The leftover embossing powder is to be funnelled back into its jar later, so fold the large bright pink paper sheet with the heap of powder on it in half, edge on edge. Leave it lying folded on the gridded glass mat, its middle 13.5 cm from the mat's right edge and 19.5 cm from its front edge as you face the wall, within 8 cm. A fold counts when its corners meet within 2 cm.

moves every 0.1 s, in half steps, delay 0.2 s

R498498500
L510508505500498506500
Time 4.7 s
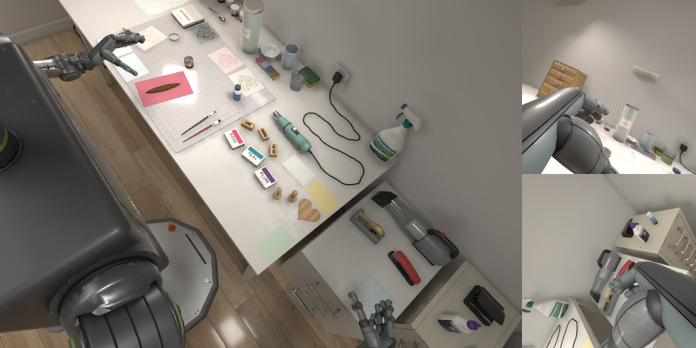C564 R602699254503520598590543488114t518487647i525624648m505625649r485625645l467623622e514653153 L407709466596529501487543410114t518513647i525376648m505376649r485375645l467377622e311664386

L527520514497494518500
L547536521494490532500
R500500498 L562548527493488546500
L567556523492488556500
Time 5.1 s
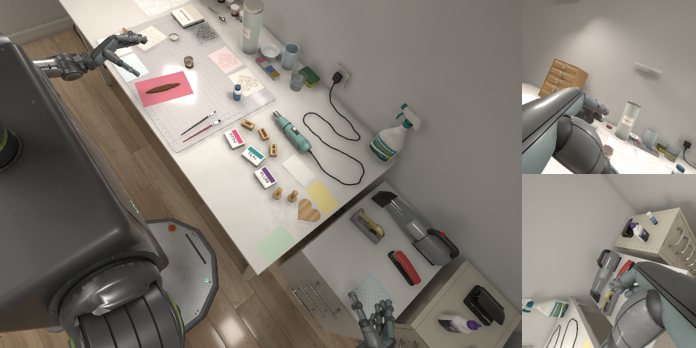C564 R602699254503520598589543488114t518487647i525624648m505625649r485625645l467623622e514653153 L411712468593537503487540409114t518513647i525376648m505376649r485375645l467377622e312665387

L561558514492490562500
L552554504489492565500
L540550495489496565500
L529542486489498567500
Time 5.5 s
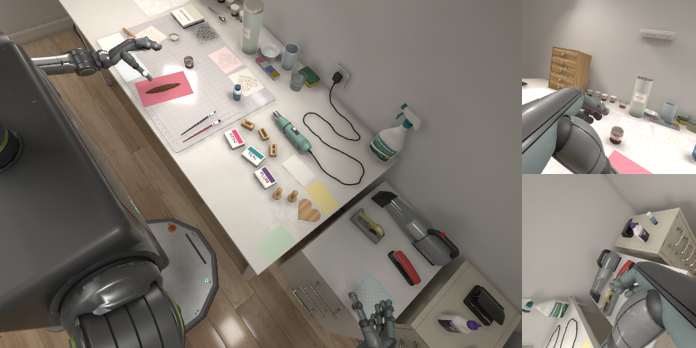C564 R602699254503521598589543488114t518487647i525624648m505625649r485625645l467623622e514653153 L421723472576565505481530406114t518513647i525376648m505375649r485375645l467377622e317668391

L516534475489502567500
L504524466487504567500
L495516458487508567500
L483506451487510567500
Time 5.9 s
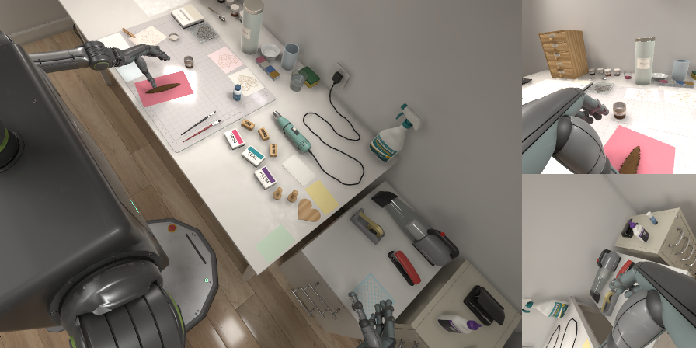C564 R602699254503521598589543488114t518487647i525624648m505625649r485625645l467623622e514653153 L424730468547588500473515405114t518513647i525376648m505375649r485375645l467377622e322670395

L474498444485512569500
L468490446485512563500
L467486452488510551500
L474486466491508535500
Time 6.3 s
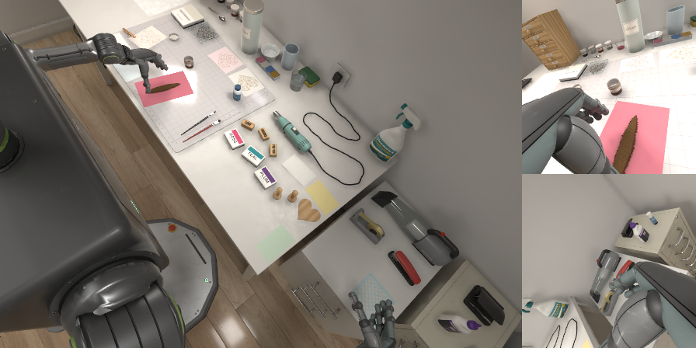C564 R602699254503520598589543488114t518487647i525624648m505625649r485625645l467623622e514653153 L419732459511599491466495406114t518513647i525376648m505375649r485375645l467377622e327672400

hold
hold
hold
hold
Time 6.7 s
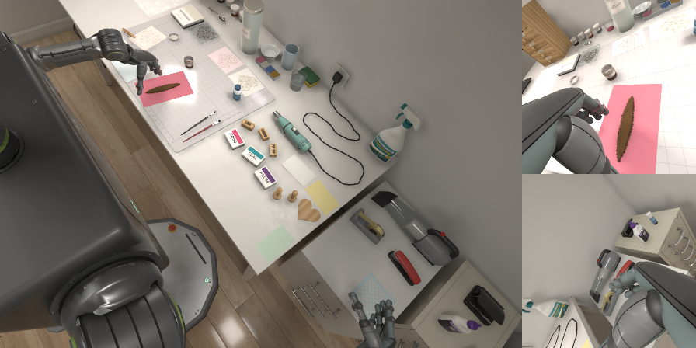C564 R602699254503520598589543488114t518487647i525624648m505625649r485625645l467623622e514653153 L415730455495599487464487408114t518513647i525376648m505375649r485375645l467377622e329673402

R498498500 L500516504
L500532506
L501546508
L501546508500500500500
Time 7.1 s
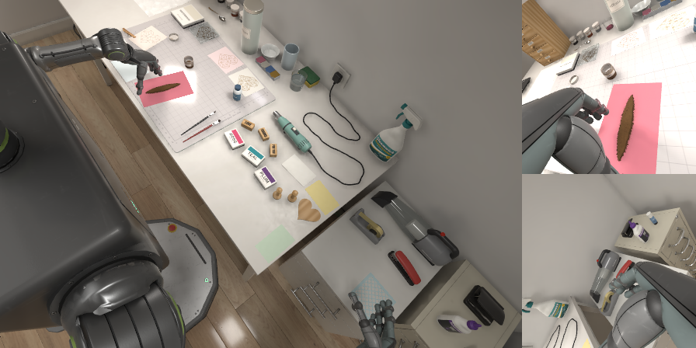C564 R602699254503520598589543488114t518487647i525624648m505625649r485625645l467623622e514653153 L415732456495599487464486408114t518513647i525376648m505375649r485375645l467377622e330674401

L502534506
L500518502
hold
L498500500500500500500
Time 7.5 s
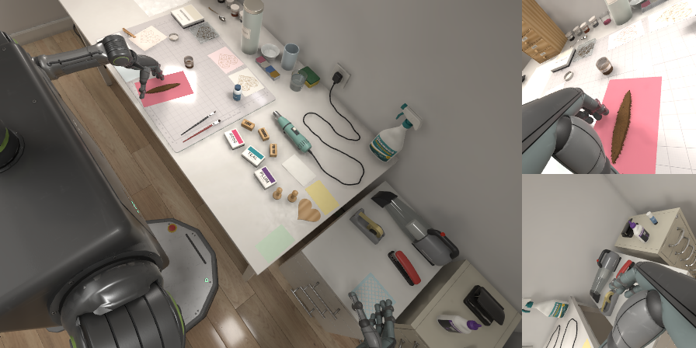C564 R602699254503521598589543488114t518487647i525624648m505625649r485625645l467623622e514653153 L416738457495599487464486408114t518513647i525376648m505375649r485375645l467377622e333679398

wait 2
L498500500
L498504500
L498508500
L498512498
L498512498
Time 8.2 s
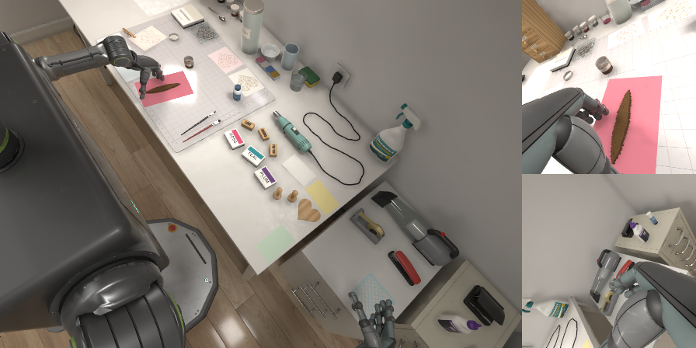C564 R602699254503520598589543488114t518487647i525624648m505625649r485625645l467623622e514653153 L416739457495599487464486408114t518513647i525376648m505375649r485375645l467377622e333679398

L498512498
L498498500
hold
L498498500
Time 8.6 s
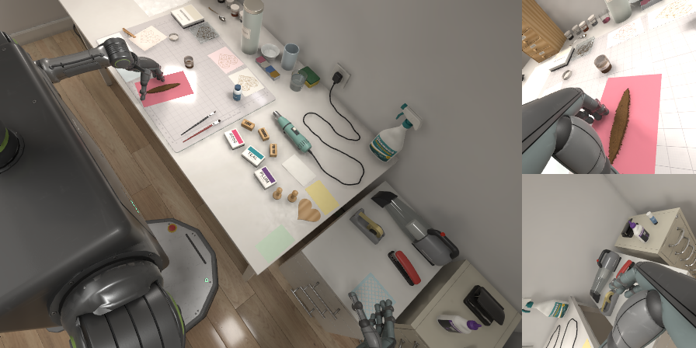C564 R602699254503520598589543488114t518487647i525624648m505625649r485625645l467623622e514653153 L416741457495599487464486408114t518513647i525376648m505376649r485375645l467377622e334681397

hold
hold
hold
hold
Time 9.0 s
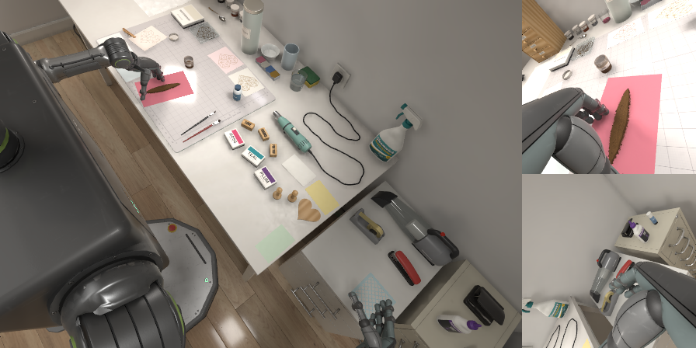C564 R602699255503520598589543488114t518487647i525624648m505625649r485625645l467623622e514653153 L416740457495599487464486408114t518513647i525376648m505375649r485375645l467377622e334680397

L499500488
L498502476
L497502460
L496502450
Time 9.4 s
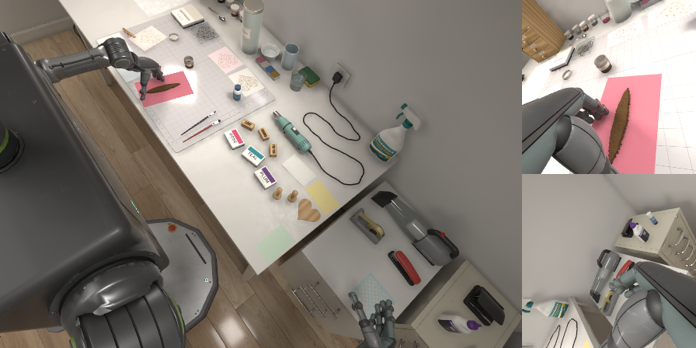C564 R602699254503520598589543488114t518487647i525624648m505625649r485625645l467623622e514653153 L416740456495599487464486408114t518513647i525376648m505375649r485375645l467377622e333681396

L496502442
L499500436500502500500
L497500432
L497500430
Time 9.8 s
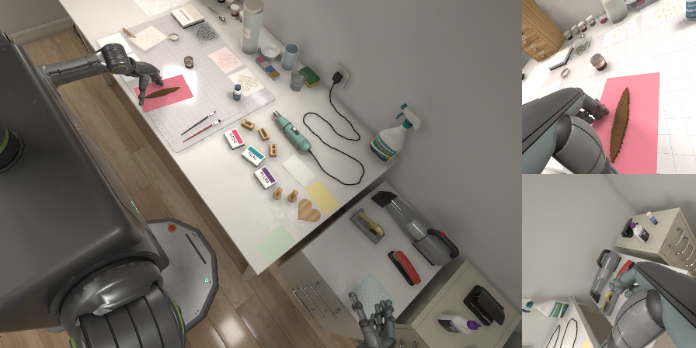C564 R602699254503520598589543488114t518487647i525624648m505625649r485625645l467623622e514653153 L416740448495599487464486408114t518513647i525376648m505375649r485375645l467377622e332684390

L497500430
L497500432498502500500
L499500436
L496500440
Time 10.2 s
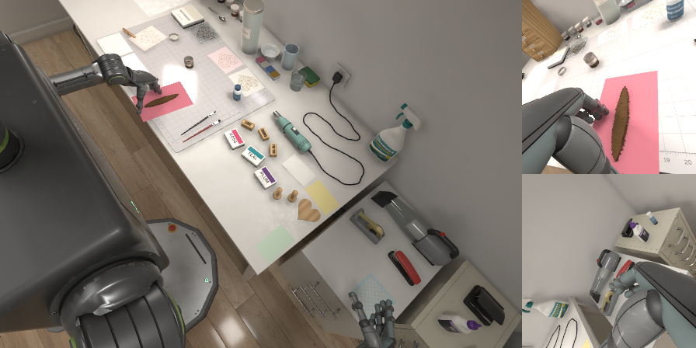C564 R602699254503520598589543488114t518487647i525624648m505625649r485625645l467623622e514653153 L415740437495599488463487408114t518513647i525376648m505375649r485375645l467377622e331688380

L498500448
L497500458
L498500474
hold
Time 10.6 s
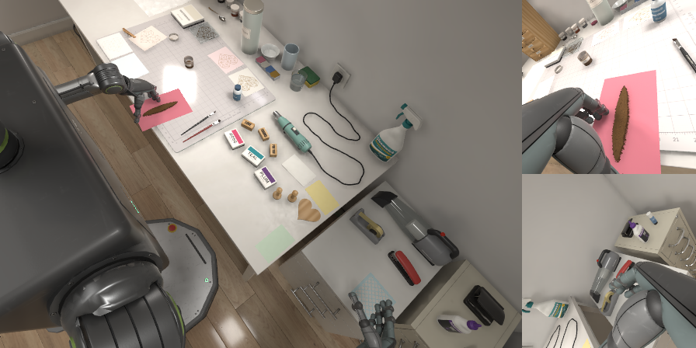C564 R602699254503520598589543488114t518487647i525624648m505625649r485625645l467623622e514653153 L415740427495599487463486408114t518513647i525376648m505375649r485375645l467377622e331691371

hold
hold
hold
hold
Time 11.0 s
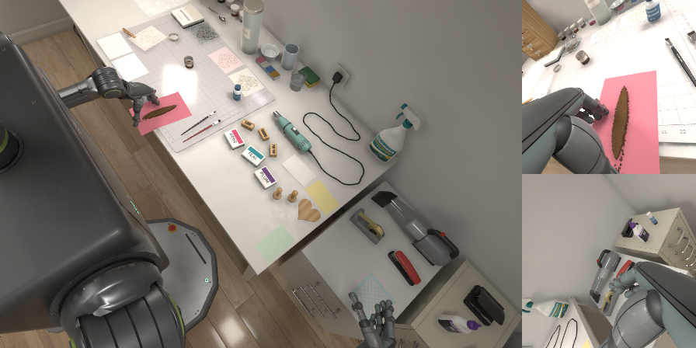C564 R602699254503520598589543488114t518487647i525624648m505625649r485625645l467623622e514653153 L415740424495599487463486408114t518513647i525376648m505375649r485375645l467377622e331692370

L496502500
hold
hold
hold
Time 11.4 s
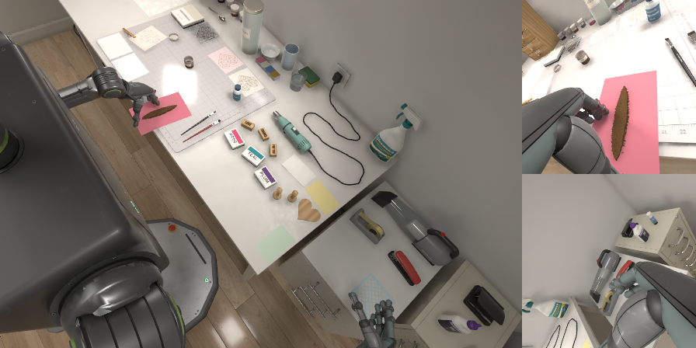C564 R602699254503520598589543488114t518487647i525624648m505625649r485625645l467623622e514653153 L415740424495599487462486408114t518513647i525376648m505375649r485375645l467377622e331692370

Lm500501501
hold
hold
Lm500501500
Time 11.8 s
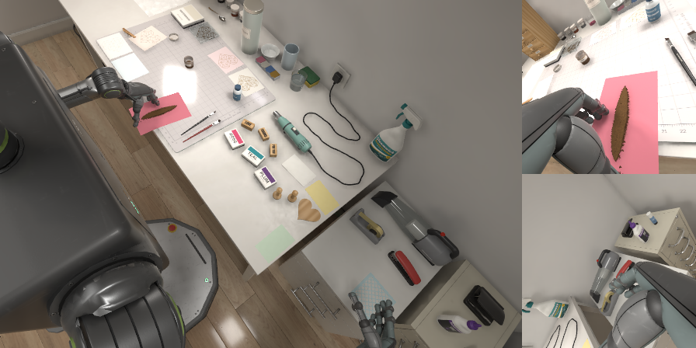C564 R602699254503520598589543488114t518487647i525624648m505625649r485625645l467623622e514653153 L415740424495599487462486408114t518513647i525376648m505375649r485375645l467377622e331692369

hold
hold
hold
hold
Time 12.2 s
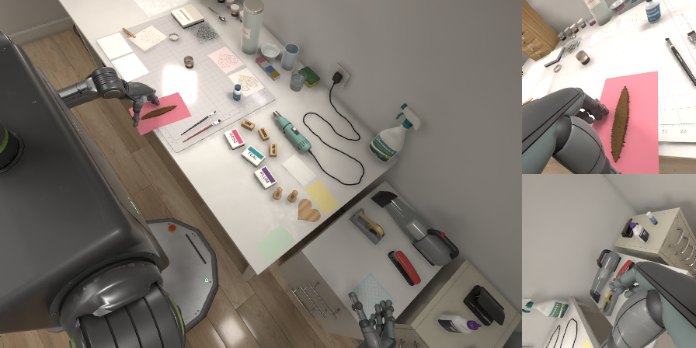C564 R602699254503520598589543488114t518487647i525624648m505625649r485625645l467623622e514653153 L415740424495599488462487408114t518513647i525376648m505375649r485375645l467377622e331692369

hold
hold
hold
hold
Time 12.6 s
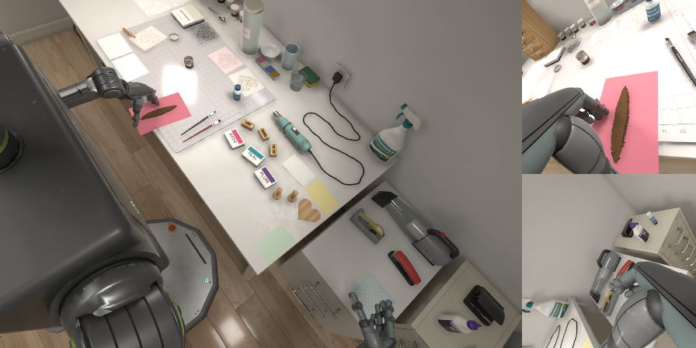C564 R602699254503520598589543488114t518487647i525624648m505625649r485625645l467623622e514653153 L415740424495599488462486408114t518513647i525376648m505375649r485375645l467377622e331692369

hold
Lm499501500
hold
hold
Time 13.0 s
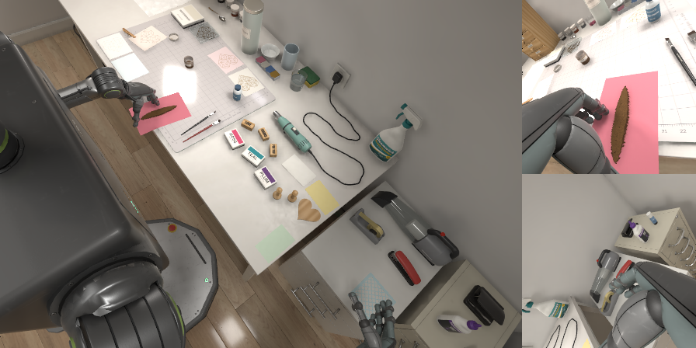C564 R602699254503520598589543488114t518487647i525624648m505625649r485625645l467623622e514653153 L415740424495599488462486408114t518513647i525376648m505375649r485375645l467377622e331692369

hold
hold
Lm500501501
hold
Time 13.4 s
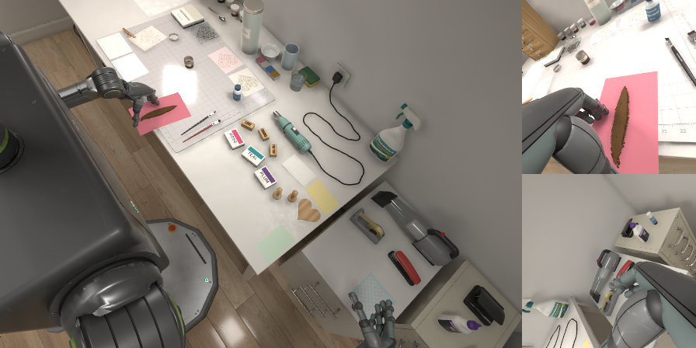C564 R602699254503520598589543488114t518487647i525624648m505625649r485625645l467623622e514653153 L415741424495599487462486408114t518513647i525376648m504376649r485375645l467377622e331692369

hold
hold
hold
hold
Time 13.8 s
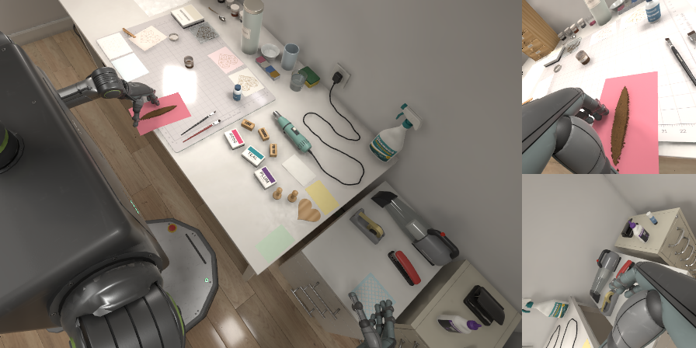C564 R602699254503520598589543488114t518487647i525624648m505625649r485625645l467623622e514653153 L415740424495599488462487408114t518513647i525376648m504376649r485375645l467377622e331692369

Lm501500500
hold
hold
hold
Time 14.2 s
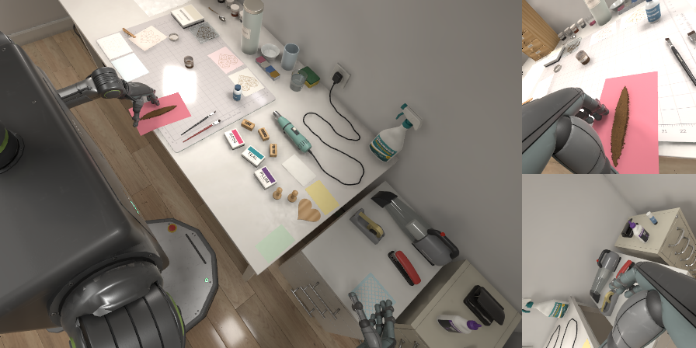C564 R602699254503520598589543488114t518487647i525624648m505625649r485625645l467623622e514653153 L415740424495599488462487408114t518513647i525376648m505376649r485375645l467377622e331692369

hold
hold
hold
hold
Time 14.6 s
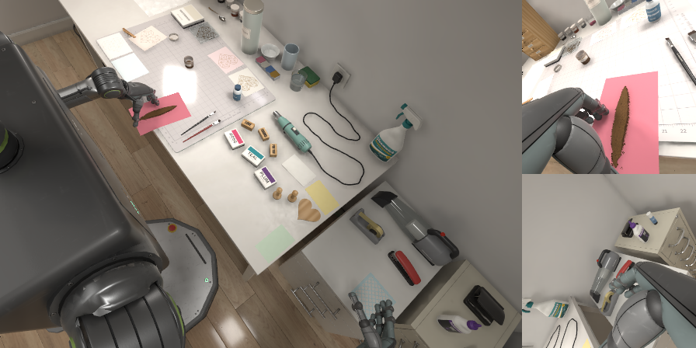C564 R602699254503520598589543488114t518487647i525624648m505625649r485625645l467623622e514653153 L415740424495599488463486408114t518513647i525376648m505376649r485375645l467377622e331692369

hold
Lm500499500
hold
hold
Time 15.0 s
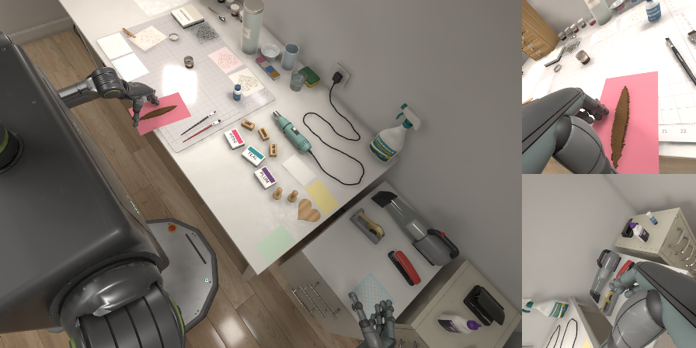C564 R602699254503520598589543488114t518487647i525624648m505625649r485625645l467623622e514653153 L415740424495599488463486408114t518513647i525376648m505376649r485375645l467377622e331692369

hold
hold
hold
hold
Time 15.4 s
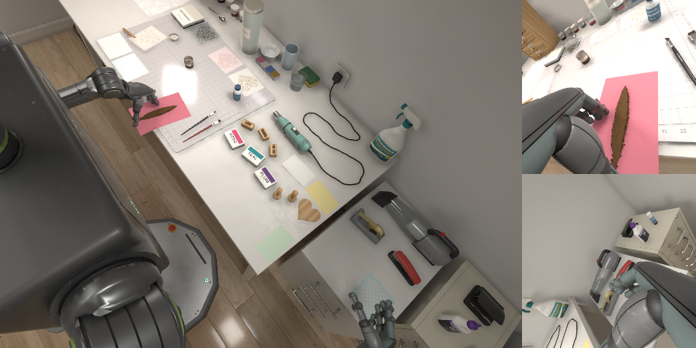C564 R602699254503520598589543488114t518487647i525624648m505625649r485625645l467623622e514653153 L415740424495599488463486408114t518513647i525376648m505375649r485375645l467377622e331692369

hold
hold
hold
Lm499500500
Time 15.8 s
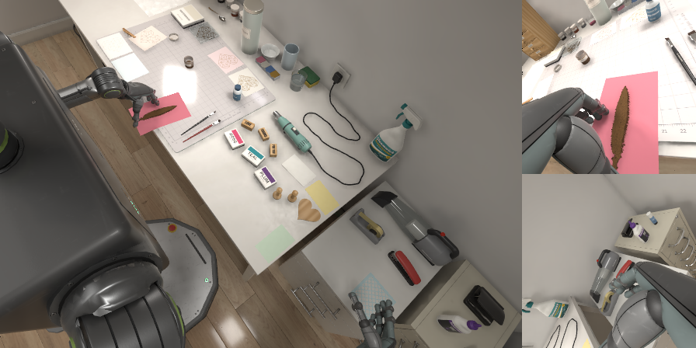C564 R602699254503520598589543488114t518487647i525624648m505625649r485625645l467623622e514653153 L415740424495599488463486408114t518513647i525376648m505375649r485375645l467377622e331692369

hold
hold
hold
hold
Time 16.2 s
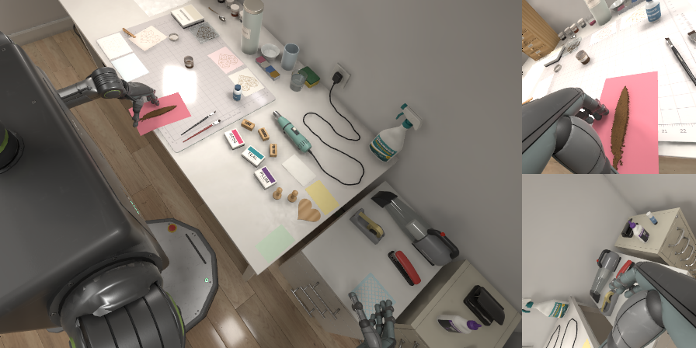C564 R602699254503520598589543488114t518487647i525624648m505625649r485625645l467623622e514653153 L415740424495599487462486408114t518513647i525376648m504375649r485375645l467377622e331692369

L504502504
L509502509m500499500
L517502515
L523502520m501499500
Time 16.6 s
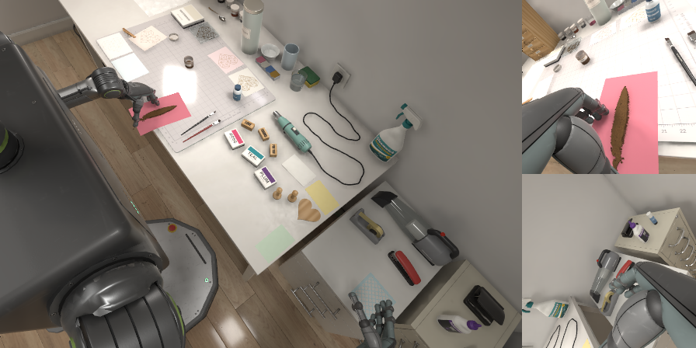C564 R602699254503520598589543488114t518487647i525624648m505625649r485625645l467623622e514653153 L416740425495599487462486408114t518513647i525376648m504376649r485375645l467377622e332692370

L526502522
L526502522
L523502520
L519502515
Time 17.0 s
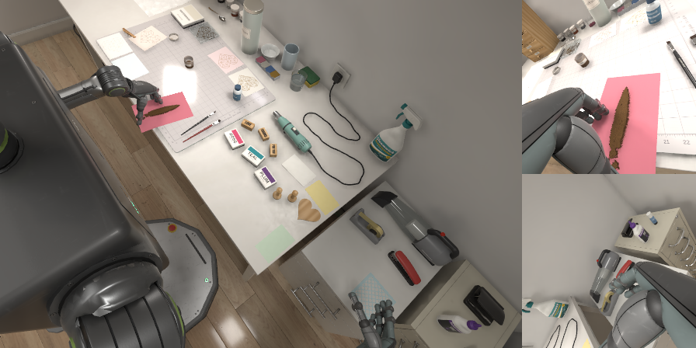C564 R602699254503520598589543488114t518487647i525624648m505625649r485625645l467623622e514653153 L419741428495599488463486408114t518513647i525376648m505376649r485375645l467377622e336694373

L511502511m501499501
hold
hold
hold
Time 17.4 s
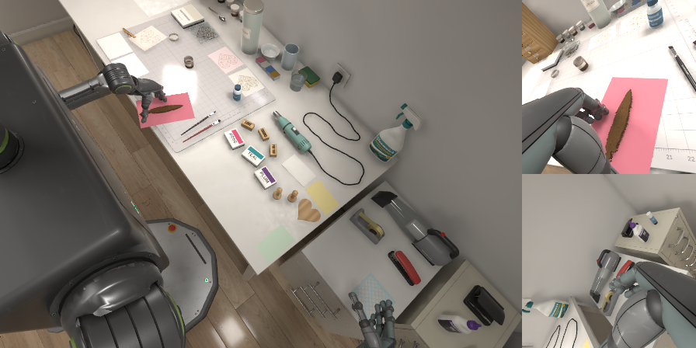C564 R602699254503520598589543488114t518487647i525624648m505625649r485625645l467623622e514653153 L422740430495599488463487408114t518513647i525376648m505376649r485375645l467377622e339695375

hold
Lm500498500
hold
hold
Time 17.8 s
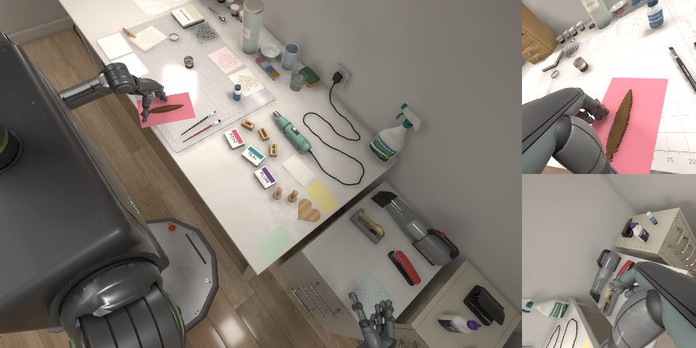C564 R602699254503520598589543488114t518487647i525624648m505625649r485625645l467623622e514653153 L422740430495599488463487408114t518513647i525376648m505376650r485375645l467377622e339695375

hold
Lm499499500
Lm499499499
hold
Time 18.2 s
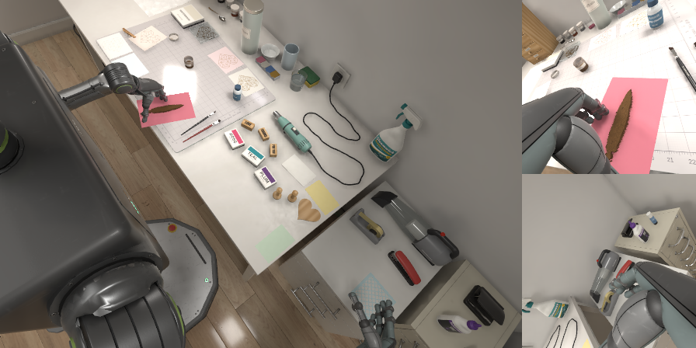C564 R602699254503520598589543488114t518487647i525624648m505625649r485625645l467623622e514653153 L423740430495599488463487408114t518513647i525376648m505375649r485375645l467377622e339695375

L498502500
hold
hold
Lm500500501
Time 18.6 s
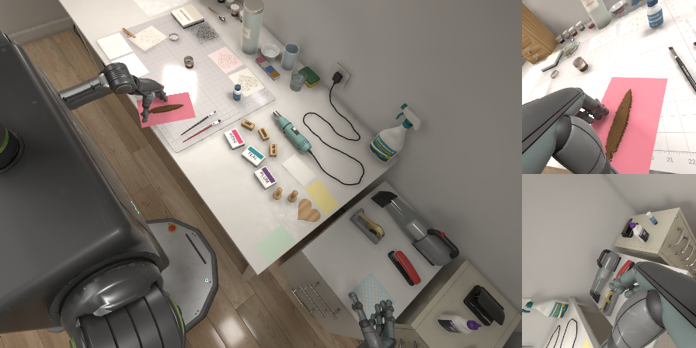C564 R602699254503520598589543488114t518487647i525624648m505625649r485625645l467623622e514653153 L423741430495599487462486408114t518513647i525376648m505375648r485375645l467377622e339695375

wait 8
L496476498508510497500t500499500i500501500m500502500r500501500l500501501
L490450493521520491500t500496501i500505501m500505500r500505500l500503502
L477426480535532486500t500492501i500508501m500509500r500508500l500506503
L460422465545540483500t500490501i500510500m500510500r500510500l500508504
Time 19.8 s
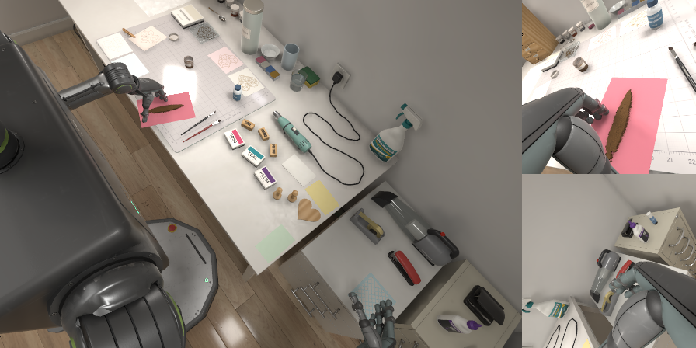C564 R602699254503520598589543488114t518487647i525624648m505625649r485625645l467623622e514653153 L422739430495599490460489409114t518512647i525377649m505376649r485375645l467378623e336694374

L443438450547544483500t500489500i500510500m500511500r500511500l500508504
L434458443547544487500t500489500i500510500m500511500r500511500l500507503
L434476443545544491500t500489500i500510500m500511500r500511500l500508502
L438486445545544493500t500489500i500511500m500511500r500511500l501510502
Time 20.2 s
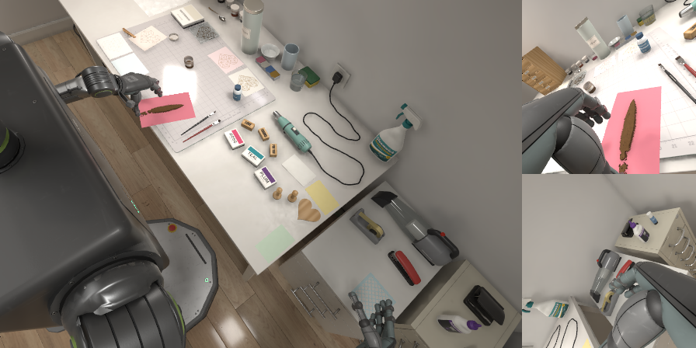C564 R602699254503520598589543488114t518487647i525624648m505625649r485625645l467623622e514653153 L417728426504599514441514420093t518500648i525389649m505388649r485388645l467388628e317682362

L445492452542544497500t500489500i500511500m500511500r500511500l500510501
L453496459538540499500t500490500i500511500m500511500r500511500l500510500
L468498472526528500500t500490500i500511500m500511500r500511500l500510500
Lt500490500i500511500m500511500r500511500l500510500
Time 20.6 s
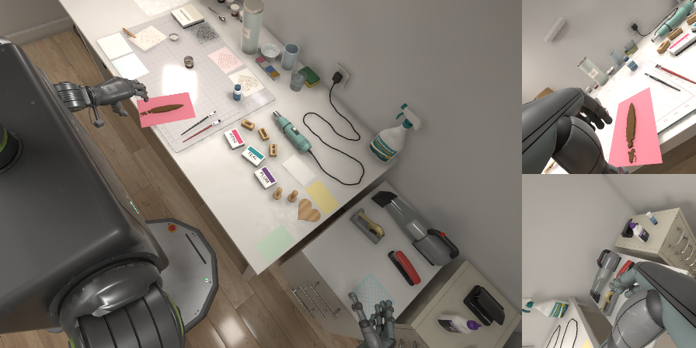C564 R602699254503520598589543488114t518487647i525624648m505625649r485625645l467623622e514653153 L408725418513592536425533443067t518487648i525403649m505402649r485402645l467400630e304669345

Lt500491500i500505500m500505500r500505500l500504500
Lt500497500i500504500m500505500r500504500l500504500
Lt500497500m500502500r500502500
Li500503500
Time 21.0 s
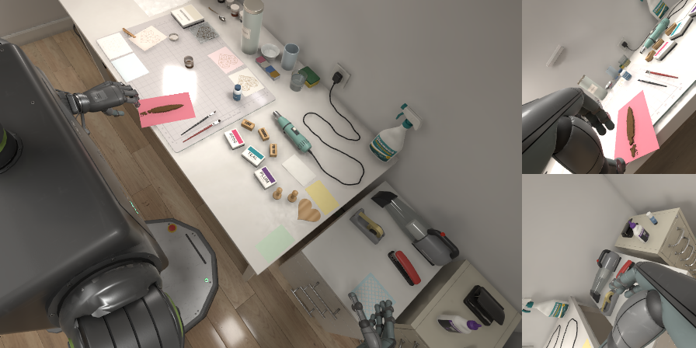C564 R602699254503520598589543488114t518487647i525624648m505625649r485625645l467623622e514653153 L405724416516589543420537453044t518475648i525414649m505413649r485413645l467410630e302666342

Lt500491498i500505499m500503499
L498500502t500499500i500501500m500501500
Li500499500
L500500504
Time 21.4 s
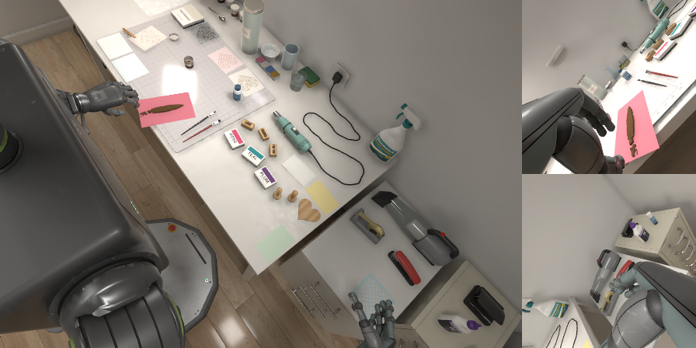C564 R602699254503520598589543488114t518487647i525624648m505625649r485625645l467623622e514653153 L405724416516589543420537453036t518471647i525418649m505416649r485415645l467412630e302666342

Lm500499500
Li500499500
hold
hold
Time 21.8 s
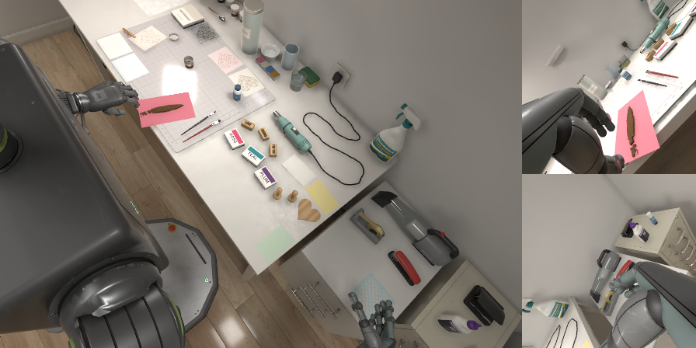C564 R602699254503520598589543488114t518487647i525624648m505625649r485625645l467623622e514653153 L405724416516589543420537453040t518473648i525416649m505416649r485415645l467412630e302666343

hold
L498498502502502500500
L498498504504502500500
L498496506508504503500
L499492510512506505500
L501490512518510505500
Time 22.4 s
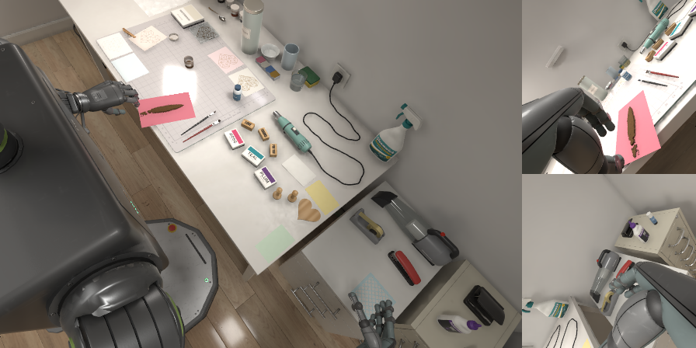C564 R602699254503520598589543488114t518487647i525624648m505625649r485625645l467623622e514653153 L405724417516588544419538455040t518473648i525415649m505415649r485415645l467412630e302666343

L501486514522512508500
L501486516526514508500
L501482516529516510500
L503480518533518512500
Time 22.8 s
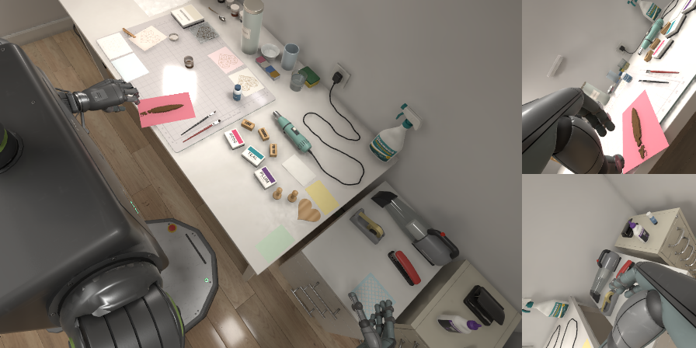C564 R602699254503520598589543488114t518487647i525624648m505625649r485625645l467623622e514653153 L405722419516583553415539464040t518473648i525415649m505415649r485415645l467412630e302665344

L505480516535520515500
L507478517539522515500
L507478515543526517500
L509476513545528519500
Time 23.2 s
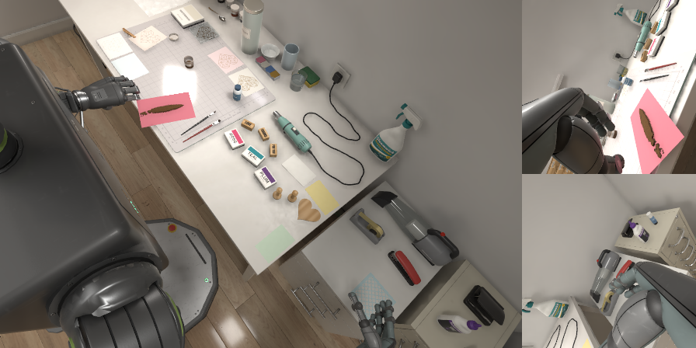C564 R602699254503520598589543488114t518487647i525624648m505625649r485625645l467623622e514653153 L406718422516573567409537481040t518473648i525415649m505415649r485415645l467412630e301665344

L509476509547530521500
L512478505549532522500
L512480499550534524500
L514484495552536526500
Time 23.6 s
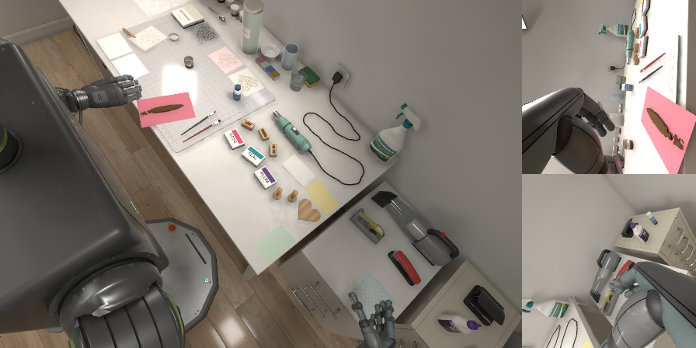C564 R602699254503520598589543488114t518487647i525624648m505625649r485625645l467623622e514653153 L408713425521555581404528506040t518473648i525415649m505415649r485415645l467412630e301664345

L515486491552536530500
L515492487552538532500
L513496483552540534500
L511502481552542534500
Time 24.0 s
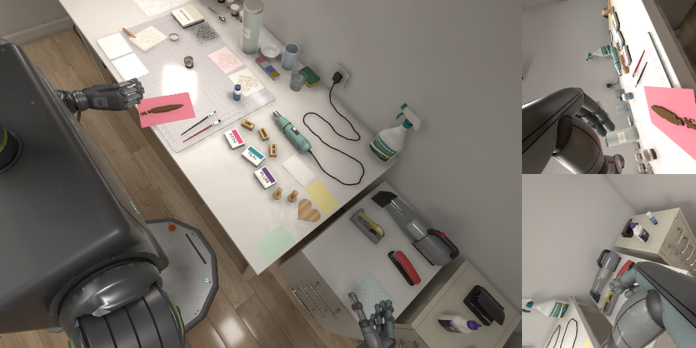C564 R602699254503520598589543488114t518487647i525624648m505625649r485625645l467623622e514653153 L411710424532534589405506531040t518473648i525415649m505415649r485415645l467412630e301664345

L510508479552542536500
L508514476551544538500
L504520474551544540500
L500526474549544540500
